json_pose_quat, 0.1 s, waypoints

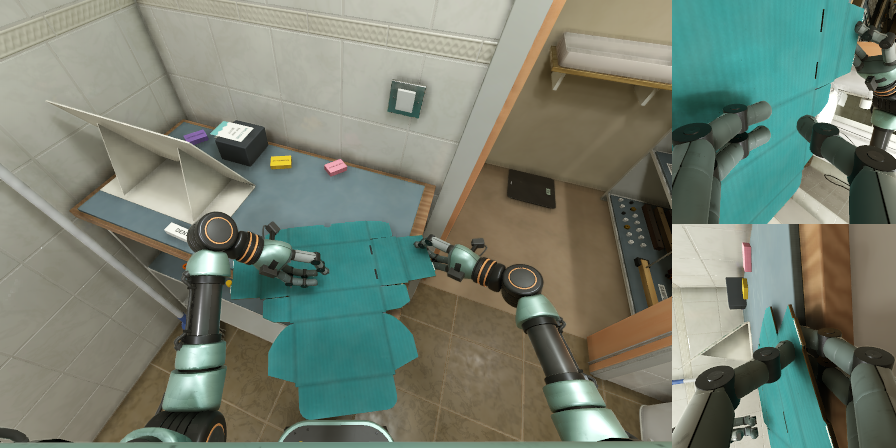R 546 -207 34, 64 70 -31, -15 -28 -95, 0, tips 0 2 141, 12 15 145, -12 15 145. L 444 41 74, 3 -75 -66, 2 -66 75, 21, tips 0 19 146, 12 -18 147, -12 -19 147. Base. Head 0 52. Camera 127 -1 657, 61 0 -79, 0 -100 0
{"right": {"position": [0.546, -0.207, 0.034], "rotation": [0.537, -0.766, 0.264, -0.235], "gripper": 0.000, "thumb": [0.000, 0.002, 0.141], "index": [0.012, 0.015, 0.145], "middle": [-0.012, 0.015, 0.145]}, "left": {"position": [0.444, 0.041, 0.074], "rotation": [0.412, 0.911, 0.016, 0.008], "gripper": 0.021, "thumb": [0.000, 0.019, 0.146], "index": [0.012, -0.018, 0.147], "middle": [-0.012, -0.019, 0.147]}, "base": [0.000, 0.000, 0.000], "head": [-0.002, 0.908]}

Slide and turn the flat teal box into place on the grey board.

{"right": {"position": [0.534, -0.221, 0.024], "rotation": [0.565, -0.730, 0.302, -0.238], "thumb": [0.000, 0.020, 0.129], "index": [0.012, -0.006, 0.135], "middle": [-0.012, -0.003, 0.137]}, "left": {"position": [0.440, 0.035, 0.076], "rotation": [0.412, 0.911, -0.025, -0.012], "index": [0.012, -0.019, 0.147]}, "head": [0.004, 0.906]}
